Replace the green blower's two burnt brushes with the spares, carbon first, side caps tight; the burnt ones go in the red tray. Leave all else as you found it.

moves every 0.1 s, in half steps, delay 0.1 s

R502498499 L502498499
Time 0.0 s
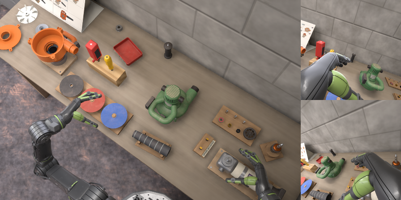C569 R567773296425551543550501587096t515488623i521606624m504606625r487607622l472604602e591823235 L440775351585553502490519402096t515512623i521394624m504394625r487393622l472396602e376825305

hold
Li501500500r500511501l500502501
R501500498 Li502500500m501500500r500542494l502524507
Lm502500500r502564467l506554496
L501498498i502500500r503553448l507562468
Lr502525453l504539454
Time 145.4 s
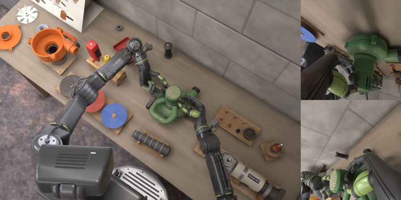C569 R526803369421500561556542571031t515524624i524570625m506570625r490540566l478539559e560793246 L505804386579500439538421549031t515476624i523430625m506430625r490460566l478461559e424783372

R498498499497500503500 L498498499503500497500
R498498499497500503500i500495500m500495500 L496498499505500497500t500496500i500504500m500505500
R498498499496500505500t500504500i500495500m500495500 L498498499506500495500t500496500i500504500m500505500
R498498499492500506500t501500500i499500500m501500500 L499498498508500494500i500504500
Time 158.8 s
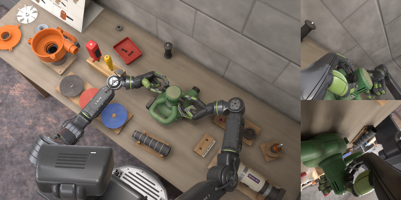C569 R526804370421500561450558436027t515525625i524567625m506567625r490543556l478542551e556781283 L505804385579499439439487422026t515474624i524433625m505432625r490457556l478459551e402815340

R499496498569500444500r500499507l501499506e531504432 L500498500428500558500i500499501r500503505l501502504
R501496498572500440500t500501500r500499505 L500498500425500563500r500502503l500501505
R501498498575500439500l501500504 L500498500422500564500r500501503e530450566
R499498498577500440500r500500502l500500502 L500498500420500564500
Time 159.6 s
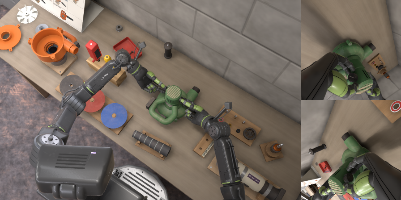C569 R526804370421500561526591534031t515524625i524570625m506570625r490540566l479539559e564787255 L505804386579500439499400499031t514476624i524431626m506430625r490461565l478461559e409795366

R499498498574500441500e482528463 L499498496423502560500
R499498498557500457500 L499498496442502547500e565442520
R499498498527502479500 L499498498472500523500
R498498499508502494500
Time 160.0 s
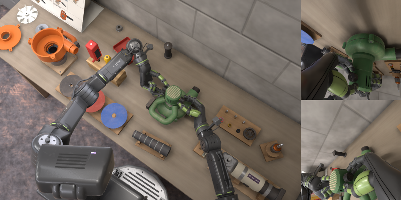C569 R526804369421500561554546570031t515524625i524570625m506570625r490540566l479539559e561793247 L505804385579499438538421549031t514476624i524431626m506430625r490460566l478461559e425783371

hold
hold
hold
hold
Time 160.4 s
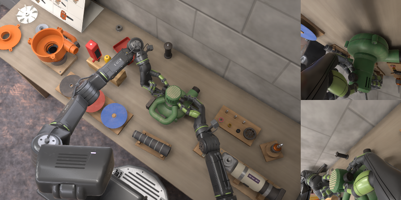C569 R526804370421500562556542571031t515524625i524570625m506570625r490540566l479539559e560794246 L505804385579500439539423551031t514476624i524431626m506430625r490460566l478461559e425782372

hold
R498496499
hold
R498496499
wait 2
R498498499498500501500t500506500i500494500m500495500 L496498499502500499500t501496501i500506500m500505501
R498496499497500503500i500490500m500489500 L496498501505500497500t501490501m500511501
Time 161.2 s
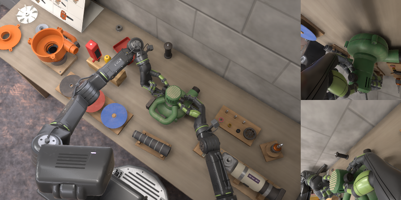C569 R526804370421500562556543571031t515524625i524570625m506570625r490540566l479539559e560794246 L505804385579500439539423551030t515476624i524431626m506430625r490460566l478461559e425782372

R498496499497500503500i500495500 L496498499505500497500i500506500m500510500
R496498499495500503500t500500499i500495500m500495500 L499498498505500497500t500498500i500506500
R498498499494500505500t501508498i499497499m500498499 L499500498506500495500t500491496i499505498m500504497r500500499
R496498499494500507500t503525491i498489496m500491495r500500498l500500498 L499498498506500493500t502480492i498509496m500508495r500500497l501499498
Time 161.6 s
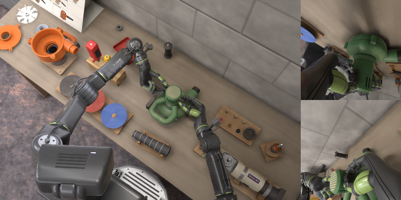C569 R526803370421500562555546570020t515527624i524562626m506562626r490540566l479539559e560793247 L505804386579500439538421548019t515472625i524438626m506438626r490460566l478461559e424783372

R497498497489500509500t505538484i497483493m499484492r500500497 L499496498511500491500t502474490i498509496m500510494l501499497
R499498498478500516500t505537483i497483493m499484492l501500497 L496498499522500484500t502477492m500509496r500500497
R500498500451500538500t503528489i498487495m500488494r500500497e517474526 L496500499547500462500t502469487i498513495m499514493r500500497l501500498
R500500500426500557500t503529488i498486495m500487494r500500497l501501498 L498500499572500440500t503464483i497516494m499517492r500500497l501500498
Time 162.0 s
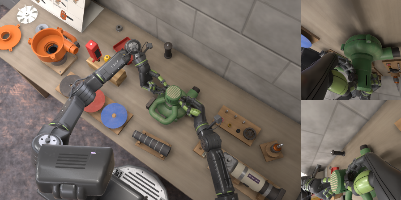C569 R526803370421499562548561563014t515531624i524561625m505561625r490540563l479539557e561793248 L505804386579500439528411536016t516469624i524439625m507438625r490460563l479460557e421785372

R501500498415500568500t503530487i498485494m500486493l501501498 L496498499585500432500t504461481i497518493m499518491r500500497l500500498
R501500498412500570500t504531486r500500497l500500498 L496498499588500430500t503462481i497517493r500500497l500500498
R501500498412500570500t504529488i497488495m500487494l500500498 L496498499588500428500t502464483i498516494l500500498e430558448
R499500498415500566500t503527489i497489496m500488494r500501497l500500498 L496498499585500432500t501466484i497515494m498517492r500499497l500499498
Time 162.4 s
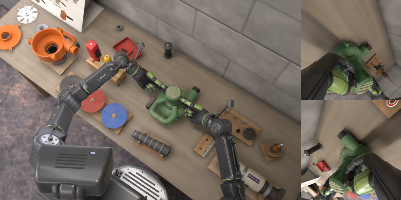C569 R526803370421500562507599510014t515531624i525559625m505562625r491540560l479540554e564786259 L505804385579500438481405476015t517468624i524439625m508438625r490460559l479460554e403795366

R499498498431500556500t503525490i497490496l500501498 L496498499571498444500t501469486i498513495m498515493l500499498
R499498498450498541500t503524491m500489495 L496498499553498457500t500471488i497512496
R499498498462498530500t503523491r499501498l500501499 L496498499539498468500t500473489i498511496m498513494r499499499l500499499
R499498496467500526500t502516495i498493498m500492497l500501499 L496498499533500472500t499474490l500499499
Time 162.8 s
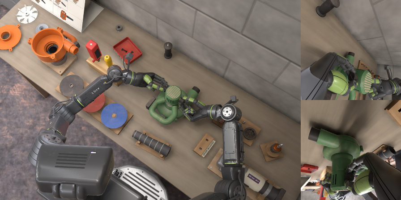C569 R526804370421500561471588463015t514531624i525560625m506562625r491541557l479541552e562782272 L505804385579500438451439437015t517468624i524439625m507438625r490459557l478459552e395805355

R499498496472500523500t503515495m500493497r499501499 L496498499530500476500t499475490m499512495r499498499
R499498498475500522500t503517494m500492496r500501499 L498498501525498478500t498477491m500511495
R499498498478500518500t504520493i498491496m500490495 L498498501523498480500t497477491
R499498498478500516500t505524492i497489496m499488495 L498496501522500482500t496476490
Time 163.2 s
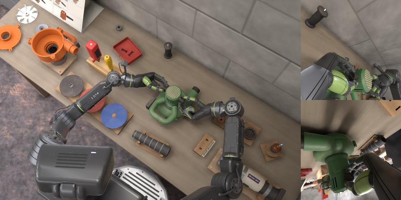C569 R526804370421500561458573446015t513531624i524560625m506562625r490542556l478542551e559781279 L505804385579500439443462427015t519468624i524438625m505439625r490457556l478458551e394809349

R499498496481500515500t506528489i497487495m499486494 L498496501520500483500
R499496496483500514500t507530488i497486495m499484493 L496496501517500486500t496475489i498514495m501511494
R499496496489500509500t508530487 L496496501512500489500t496474489m501512495
R499496498494500507500t508529488 L498496501509500492500
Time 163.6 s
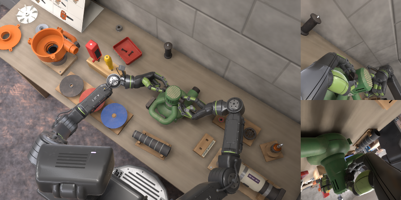C569 R526804370421500561451560437014t512532624i524560625m506563625r490543556l478542551e557781283 L505804385579501438440479423014t518468624i524438625m506439625r490457556l478458551e396812345

R499496498494500505500t509528489i497487495m499485493 L498496501506498493500t495474489m500512494
Rt509526489i497488495 L498496501506498495500
R499496496497502503500t509525490m499486493 L498496501506500495500
R499496498494502505500t509524491i498489496m499487494 L498496501506500495500t494475489
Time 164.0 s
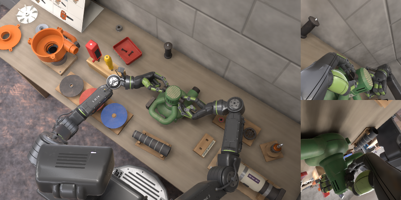C569 R526804370421500561450556435015t512532624i524560625m507563625r490543556l478542551e556781284 L505804385579501439440484422015t518468624i524438625m506439625r490457556l478458551e397813344

R499496498494500505500t508523491 L496496501504500495500
R499496498497500503500 L496496501504500495500
R499496498497500503500t509523492 L498494501504500495500
R499496498497500503500t509522492 L498494501504500495500
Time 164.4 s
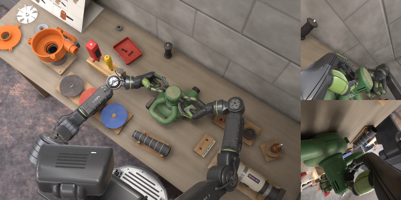C569 R526804370421500561448553433015t513532624i524560625m507563625r490543556l478542551e555781285 L505804385579501439439488422015t518468624i524438625m506439625r490457556l478458551e398814343

R499496498497500503500 L498494501504500495500
R499498498497500503500 L498494501503500497500t493475490m500511495
L496494501503500497500
hold
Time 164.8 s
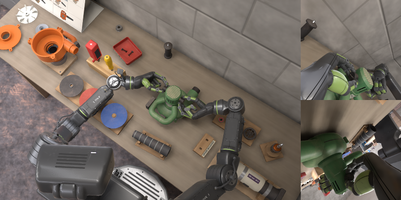C569 R526804370421500561447550432015t513532624i524560625m507563625r490543556l478542551e555781286 L505804385579500439439491421015t518468624i524438625m506439625r490457556l478458551e399814342

Rt509523491
hold
Lt492476490i498514495
hold
hold
R499498498500500500500t510524491m499486494 L499498498500500500500
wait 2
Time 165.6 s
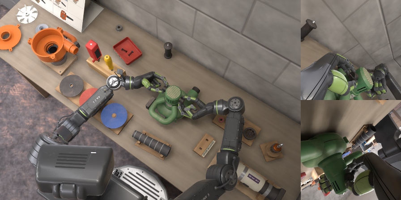C569 R525804370421500561447551432015t513532624i524560625m507563625r490543556l478542551e555781286 L505804385579500439439491421015t516468624i524437625m506439625r490457556l478458551e398814342

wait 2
Rt509523492m499487494 Lt496478491i498513495m499510495
Rt505511497i498495498m499494497 Lt496489496i499506498m500505498
Rt500499500i500501500m500501500 Lt500501500i500499500m500499500
Rt500498500i500503500m500502500 Lt500503500i500498500m501497500
Rt500496500i500504500m501504500 Lt499504500i500496500m500495500
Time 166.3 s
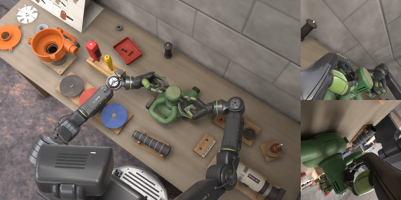C569 R526804370421500561447551432018t514530624i524561625m506564625r490543556l478542551e555781286 L505805385579501439439491421017t517469624i525436625m506438625r490457556l478458551e398814342

Rt501493500i500508500m500507500r500499502l500499502 Lt499507500i500493500m500492500r500501502l500501502
Rt501493500i500507500m500507500r500499503l501498503 Li499494500m500493500r500501504l501502503
Rt501496500m500503500r500498507l501498506 Li499497500m500496500r501503505l501502505
Rr500499506l500499503 Lr500501506l500501503
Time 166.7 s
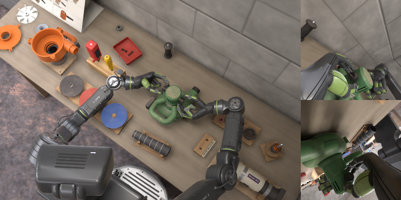C569 R525804370421500561447550432032t514523624i524569625m506571625r490541558l479540553e555781286 L505804385579500439439491421031t516476624i524429625m506430625r490458559l478460553e399814342

R507496492 L493498504r500500504l500500502
R520496481r500500502l500500502 L484496510r500499504l500500502
R528496475508500486500i499500500r500500502 L479496515r500500502
R526492476520498462500r500500502 L477498514t499500500r500500502
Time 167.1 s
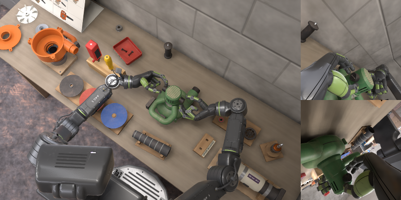C569 R528804368421500561448551432032t515523624i524570625m506570625r490540564l478540557e556781285 L503804387579500439439491421032t516477624i524429625m506430625r490459564l478461557e398814342

R522482484530494440500r500500502l500500502 L473494513506496508500r500501501l501500502
R518472489539492426500 L467488511513492519500r500501501
R514466494543490419500 L458480506520492525500
R511460497546488418500 L450472500524492530500l500500501
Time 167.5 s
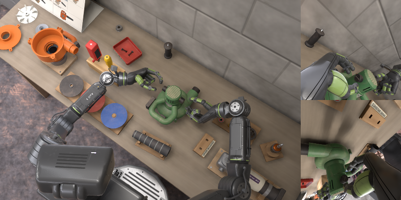C569 R534801365423521561482583448032t515523624i523570625m506570625r490540566l478540559e564776275 L497803390581511442443491419032t515477624i524429625m506430625r490460566l479461559e392811345

R510458501545484420500 L445468496528496531500
R512456502545482420500 L445468494531502530500
R513458500543482419500e518466474 L453472496529508530500
R511462497541482418500e515468477 L461476497527512529500
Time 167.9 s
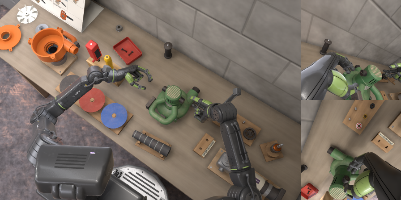C569 R537793366436543564541589481032t515523624i523570625m506570625r490540566l478540559e570768267 L485798389575541449446495416032t515477624i524429625m506430625r490460566l478461559e377802351

R511462497537480417500 L473482498519510520500
R511464497535482417500 L486492498508506509500
R507474496527488437500 L497498497501502502500
R503488497512494472500
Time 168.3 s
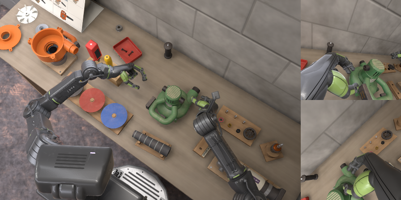C569 R540786365457556570585551511032t515523624i523570625m506570625r490540566l478540559e573763262 L480797389566556450441497419032t515477624i524429625m506430625r490460566l478461559e372795356

hold
hold
hold
hold
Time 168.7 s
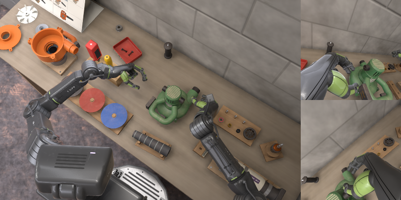C569 R540786365459557571588546514032t515523624i523570625m506570625r490540566l478540559e573763262 L480797389566556450441497419032t515477624i524429625m506430625r490460566l478461559e372795356

L499496498
R501498496 L501496496
L501496496
hold
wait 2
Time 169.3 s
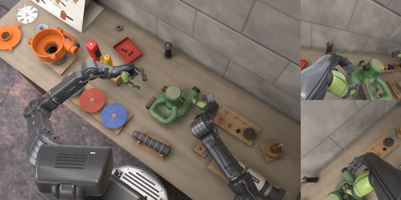C569 R540786365459557571588546514032t515523624i523570625m506570625r490540566l478540559e573763261 L480796389566556450441497419032t515477624i524429625m506430625r490460566l478461559e372795356

hold
hold
hold
hold
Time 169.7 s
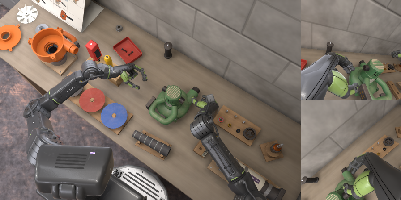C569 R540786365459557571588546514032t515523624i523570625m506570625r490540566l478540559e573763261 L480796389566556450441497419032t515477624i524429625m506430625r490460566l478461559e372795356

hold
hold
hold
hold
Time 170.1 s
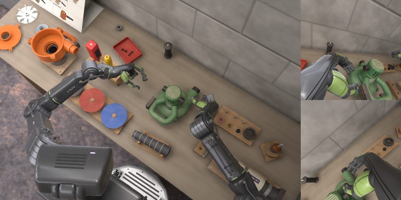C569 R540786365459557571588546514032t515523624i523570625m506570625r490540566l478540559e573763261 L480796389566556450441497419032t515477624i524429625m506430625r490460566l478461559e372795356

done
